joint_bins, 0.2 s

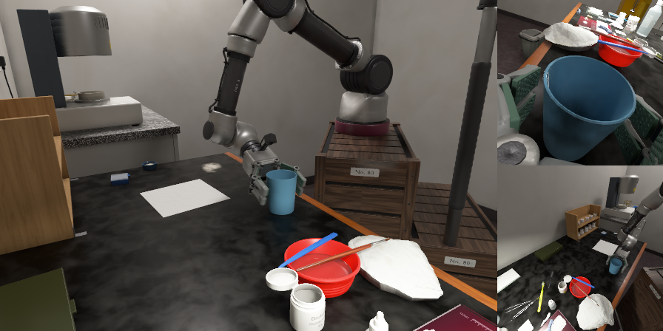R joints -44 54 107 81 70 20, 440 390 55, -66 65 -37, 70 71 0, 96. Camera 286 1145 376, 29 -90 -31, -96 -30 -3

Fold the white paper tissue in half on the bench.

136 125 129 119 131 130 218
